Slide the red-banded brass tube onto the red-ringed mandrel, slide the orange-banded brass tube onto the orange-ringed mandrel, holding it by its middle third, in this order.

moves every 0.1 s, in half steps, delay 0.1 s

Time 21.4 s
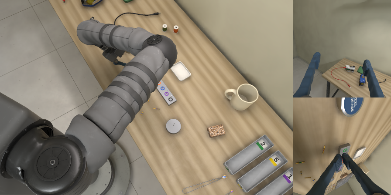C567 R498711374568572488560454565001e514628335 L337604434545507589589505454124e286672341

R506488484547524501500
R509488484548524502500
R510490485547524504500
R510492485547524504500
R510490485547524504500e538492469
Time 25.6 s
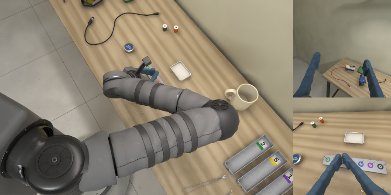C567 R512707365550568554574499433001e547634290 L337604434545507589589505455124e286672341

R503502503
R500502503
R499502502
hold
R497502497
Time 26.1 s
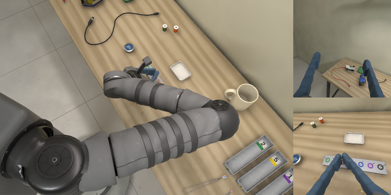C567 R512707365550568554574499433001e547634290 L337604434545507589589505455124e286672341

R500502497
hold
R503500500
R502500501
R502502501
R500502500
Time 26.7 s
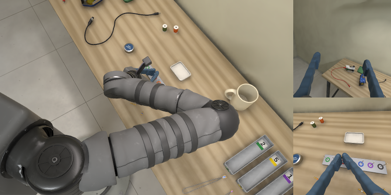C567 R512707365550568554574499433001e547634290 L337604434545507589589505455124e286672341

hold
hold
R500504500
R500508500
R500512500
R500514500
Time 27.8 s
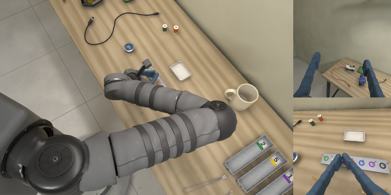C567 R512712365550568554574499433001e546636290 L337604434545507589589505455124e286672341

R500518500
R500514500
R500510500500500500510
R500506500500500500507
hold
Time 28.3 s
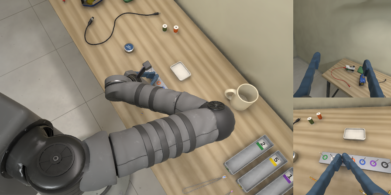C567 R512714365550568554574499433001e546638291 L337604434545507589589505455124e286672341

hold
hold
hold
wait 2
R494494492
R486488485500500503500
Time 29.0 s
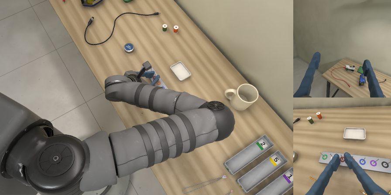C567 R512714365550568554574499433013e546638291 L337604434545507589589505455124e286672341

R476480485495504512500
R472474489490510523500
R466472499485516532500
R462478504483520538500
R455484511480524541500
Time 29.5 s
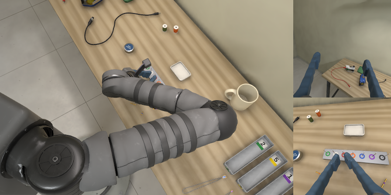C567 R506710363543577547569505428013e547634291 L337604434545507589589505455124e286672341

R451490516479524543525e491464537
R446492519477526541500
R445496521476526540500
R442500521476526537500
R445504521476526537500
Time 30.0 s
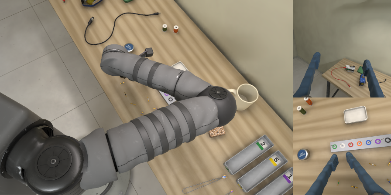C567 R496709367525593527552510415038e544628299 L337604434545507589589505455124e286672341

R446508522474528536500
R450514520474528536500
R456516520473530534500
R463520518472528532500
R470522516478524526500
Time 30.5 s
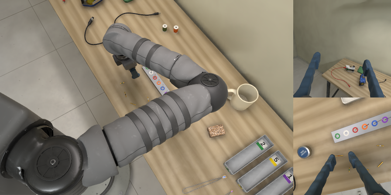C567 R488711370508599508535505406038e540628307 L337604434545507589589505455124e286672341

R481524513484516518500
R488518508491508511500
hold
hold
hold
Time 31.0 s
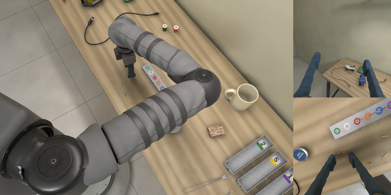C567 R485715372501600500528500404038e538630310 L337604434545507589589505455124e286672341

R500502500
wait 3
R506510502
R509520505500498500500
R512528505500496500500
R509528505
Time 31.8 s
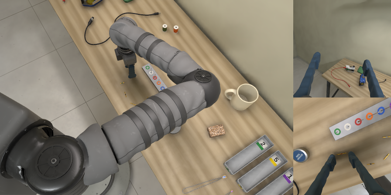C567 R486717372501600500529500404038e538632310 L337604434545507589589505455124e286672341

R506522502500496500500
R503518503
R500514500
R500510500
R500506500
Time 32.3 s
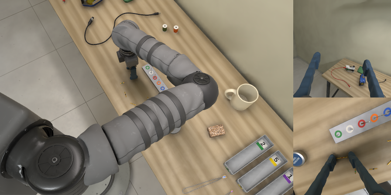C567 R487720373500600500530500405038e537634310 L337604434545507589589505455124e286672341

hold
R500506500500500500490
hold
hold
hold
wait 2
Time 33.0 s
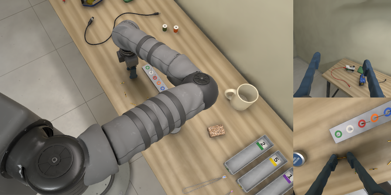C567 R487720373501600500530500405028e537634310 L337604434545507589589505455124e286672341

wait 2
R500496497500504500500
R500488497501508498500
R501482496504520495500
R504478495507532492500
R507480495508542491500
R508484497509546489500
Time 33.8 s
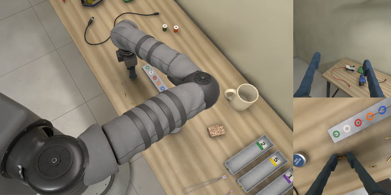C567 R487718372503600502520501402029e538632309 L337604434545507589589505455124e286672341

R511486496509548489500
R511488496511548491500
R512488495511548491500
R512490495512548492500
R515492495514548491500
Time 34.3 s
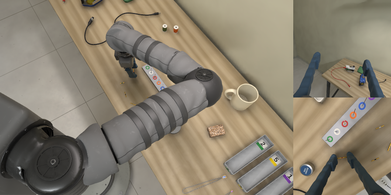C567 R489715371511599507489508401028e539628310 L337604434545507589589505455124e286672341

R515494495515548492500
R517494496515548492500
R515496495517548493500
R517496496517548493500
R517498496518548495500
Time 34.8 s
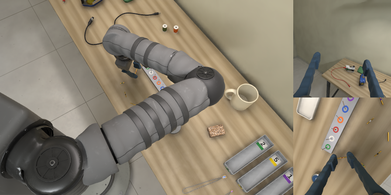C567 R492714370519597512459519411028e539626309 L337604434545507589589505455124e286672341

R517498496518548495500
R515500498520548496500
R515502498520546496500
R515502498520546496500
R515504498520544496500
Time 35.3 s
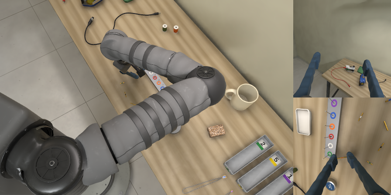C567 R495714370526595517434530431028e539625309 L337604434545507589589505455124e286672341

R517506499520542496500
R514510499515530498500
R514512499508518499500
R508510499
hold
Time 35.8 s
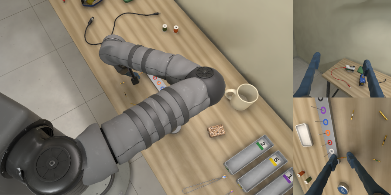C567 R498716369532593520422538450028e539627309 L337604434545507589589505455124e286672341

hold
hold
hold
R504504501
R506506502
R506508502
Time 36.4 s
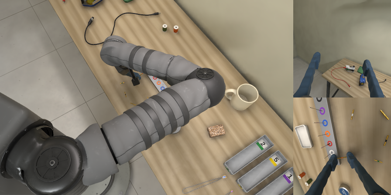C567 R499716370532593520421538451028e539627308 L337604434545507589589505455124e286672341

R504508501
hold
R502504501
hold
hold
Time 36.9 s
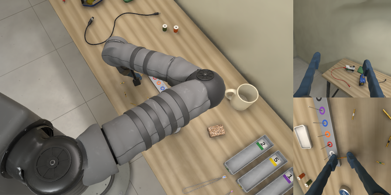C567 R499718370532593520421538451028e539628308 L337604434545507589589505455124e286672341

hold
R500500500500500500507
hold
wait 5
R497492497
R493486496497496500500
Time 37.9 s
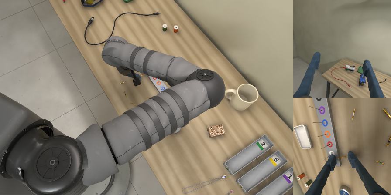C567 R499718370532593520421538451035e539628308 L337604434545507589589505455124e286672341

R491482495492484503500
R491486495485470505500
R493492496479460506500
R493496496478454507477
R494496498476452509500
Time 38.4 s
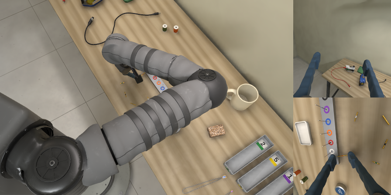C567 R498715369527595517429532437035e540626307 L337604434545507589589505455124e286672341

R494498498478450510500
R496498499479450511500
R496500499479450511500
R496500499481450513500
R496500499484450512500
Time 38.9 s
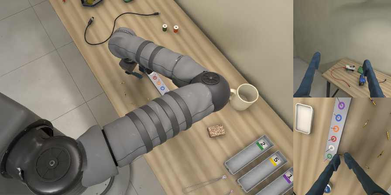C567 R497715369516598510452517414012e542626305 L337604434545507589589505455124e286672341

R497502497485450514500
R497502497485450514500
R498502499485450514500
R497502500487448515500
R497502500488448516500
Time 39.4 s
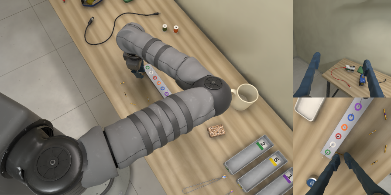C567 R496715368506600503482504402012e542628303 L337604434545507589589505455124e286672341

R498504499490448518500
R498504499490450518500
R500502500491450519500
R500502500494450519500
R500504500494450519500
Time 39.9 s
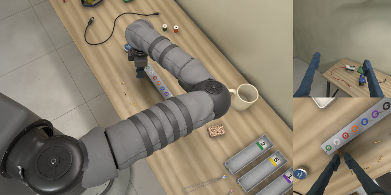C567 R496715368494600496516497401012e543631302 L337604434545507589589505455124e286672341

R501504498496450520500
R503504500496450520500
R503506500497458519500
R502506501498466514500
R500504500499478510500
